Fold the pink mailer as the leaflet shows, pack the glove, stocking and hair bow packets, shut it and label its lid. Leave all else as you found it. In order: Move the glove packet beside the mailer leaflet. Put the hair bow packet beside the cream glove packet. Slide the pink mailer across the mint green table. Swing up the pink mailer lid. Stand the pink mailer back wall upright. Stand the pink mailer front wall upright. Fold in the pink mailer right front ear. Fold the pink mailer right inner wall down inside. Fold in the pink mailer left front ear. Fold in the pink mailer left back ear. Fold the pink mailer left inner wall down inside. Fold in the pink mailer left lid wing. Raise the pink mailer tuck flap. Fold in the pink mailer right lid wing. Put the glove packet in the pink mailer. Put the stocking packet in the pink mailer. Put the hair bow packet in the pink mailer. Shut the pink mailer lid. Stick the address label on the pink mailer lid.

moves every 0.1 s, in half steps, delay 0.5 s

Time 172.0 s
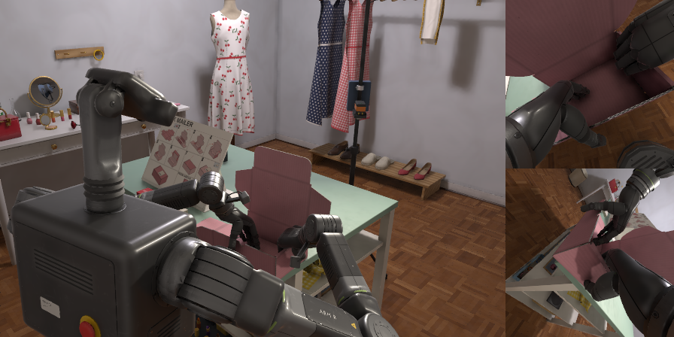C522 R533671500522591536423493563003t515542621i521560623m505560624r488561621l473562609e556649396 L497671511506594468438478425096t516507623i521396625m504397625r487394621l472398603e402641511

hold
R494498502508500504500t504526487i500490497m500492497r501493497
R496502500518500510500t503519492i500495498m500494498r500494497 Lm499497500r501501501
R498506498522500514500t502514494i500498499m500496498r500495498
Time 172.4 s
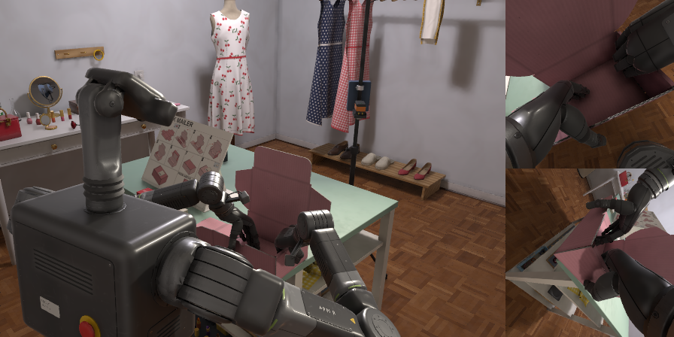C522 R533671500529589534423501564003t515542621i521560623m505560624r488560620l473561609e556648398 L497670511506594468438478425096t516507623i521396625m504397625r488394621l472398603e402641511

R498510498520502512500t502511496i499500500m500497498
R498516500514502508500t502508497i500501500m500497498 Lm499497500
R498520502t503506499i500502501m500498499r501495497l501498500
R498524502502500502500t503506499i500499500m500499500r501495498l501498500 Lt499499500r501502501
R498528500500500502500t503508498i500498499m500498500r501497499 Lr501503501
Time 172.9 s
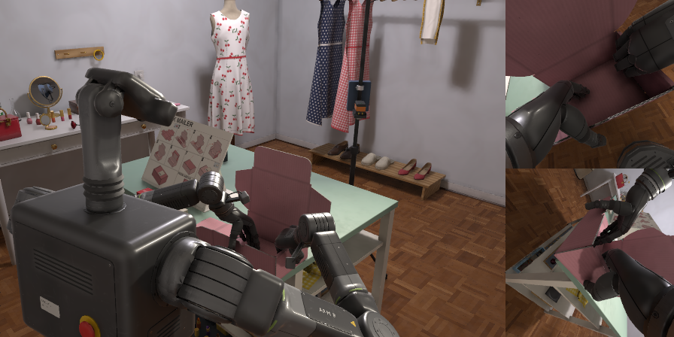C522 R532671500526588539423495563004t515541622i521560623m504560625r488560621l472562609e556649395 L497670511506595468438478425096t516507623i521396625m504397625r487394621l472398603e402641511

R500532500i500497499r500498499
R500536500498500502500t503512496m500497499r500501501
R500538500 Lr501504501
Rt503511496m500498499
